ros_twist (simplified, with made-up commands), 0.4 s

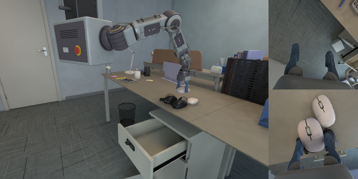R 400 -432 801, 0 0 -100, -43 -90 0, 55. L 388 355 925, 0 0 -100, 0 -100 0, 72. Base. Camera -463 -677 1073, 77 56 -31, 59 -81 0

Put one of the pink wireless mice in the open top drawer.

right_twist: {linear: {x: -0.232, y: 0.010, z: -0.001}, angular: {x: 0.01, y: -0.01, z: 0.04}}
right_gripper: {position: 0.045}
left_twist: {linear: {x: 0.000, y: 0.000, z: 0.000}, angular: {x: 0.00, y: 0.00, z: 0.00}}
left_gripper: {position: 0.072}
cmd_vel: {linear: {x: 0.000, y: 0.000}, angular: {z: 0.000}}
